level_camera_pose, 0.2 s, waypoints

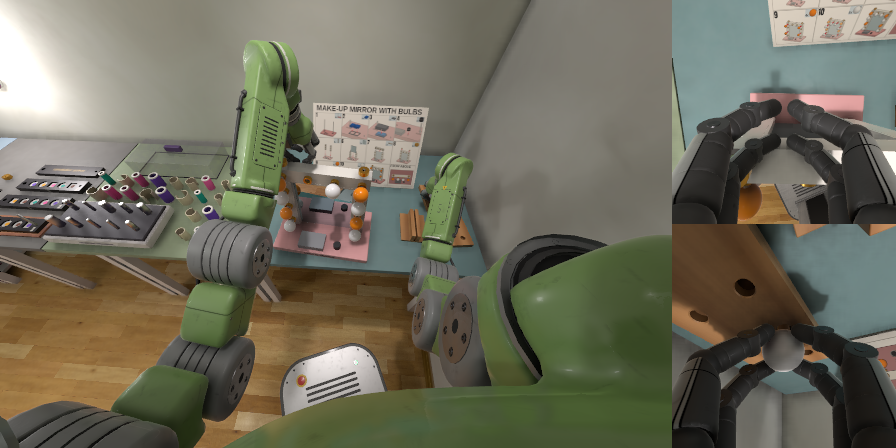R 378 643 578, 22 88 42, -89 0 46, 13, tips 19 -15 146, 18 14 145, -18 14 146, -18 -15 146. L -95 399 511, 6 94 34, 98 0 -17, 4, tips 19 10 146, 18 -10 146, -18 -10 147, -18 11 146. Base. Camera 1468, 0 82 57, 100 0 0
R594661394522588542411500546013t500500500i500500500m500500500r500500500 L476600378506594534598500483004t500500500i500500500m500500500r500500500 B500500500

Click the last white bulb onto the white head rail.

R594661395522588542411500546000t500513494i500481492m500480490r500520491 L476600377506594534599500483005m500499499r500500499
